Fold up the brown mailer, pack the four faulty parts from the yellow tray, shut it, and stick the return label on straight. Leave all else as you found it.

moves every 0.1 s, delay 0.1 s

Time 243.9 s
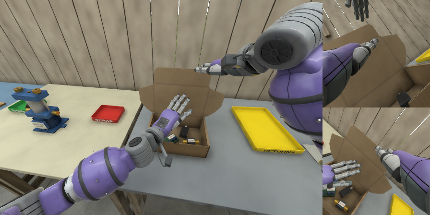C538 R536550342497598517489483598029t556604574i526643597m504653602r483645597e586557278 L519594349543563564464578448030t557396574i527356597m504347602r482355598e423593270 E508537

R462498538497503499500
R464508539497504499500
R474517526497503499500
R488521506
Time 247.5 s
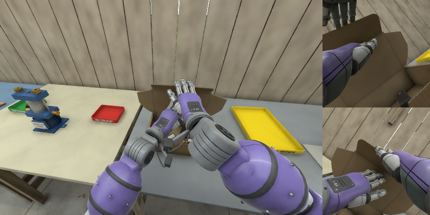C538 R517571339495576564496435576029t556604574i526643597m504654602r482644598e585582263 L518593349544563564465578448030t556396574i527356597m504346602r482356597e451609248 E508537

hold
Rr501499501 Lr499500500
Rr501497503
hold
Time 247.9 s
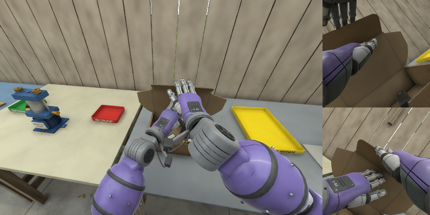C538 R517571339496576565496435576029t556604574i527643598m504654602r482645598e585582263 L518593349544563565464578448030t556396574i527356597m504346602r482356598e454609246 E508537

Rr500499501
Ri501498502e491511495
Re481522489
Rr501500500e475527486
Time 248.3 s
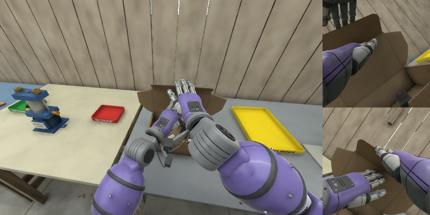C538 R517572339495577564496436576029t556604574i527643597m504654602r482645598e581587261 L518593349543563565465578448030t556396574i527356597m504346602r482356598e454609246 E508537

Re473526485 Lr499500501
Ri500498503e476521487
Rr500499501 Lr499499499
R500502501500500499500i500498503 Lr498498498
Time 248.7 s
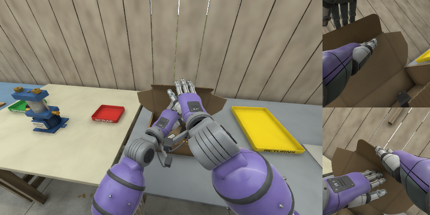C538 R517572339495577564496436576029t556604574i527644597m504654602r483645597e573594256 L518593349543563565465578448030t556396574i527356597m504346602r483356599e455609246 E508537

hold
Ri501498502
Ri501499501 Lr499501501
R500506502503500500500i501499502r499500500 L490506499
